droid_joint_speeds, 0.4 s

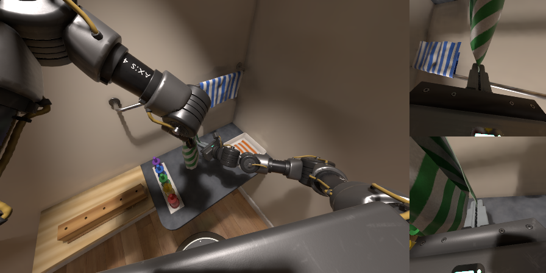R joints 37 36 -74 108 9 -38 51, 578 -83 189, 77 50 -41, 54 -84 0, 2. L joints 124 -14 -121 114 -72 -33 35, 562 -21 417, 83 -8 -55, 10 100 0, 2. Torso joints 879. Base. Head -11 49. Camera 127 -16 772, 65 -13 -75, -20 -98 0

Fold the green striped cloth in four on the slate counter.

[0.13, 0.07, 0.02, 0.00, -0.34, 0.04, 0.23, 1.00, -0.02, -0.01, -0.01, 0.00, 0.00, -0.02, 0.01, 1.00, 0.000, 0.000, 0.000, 0.000, 0.00, 0.00]
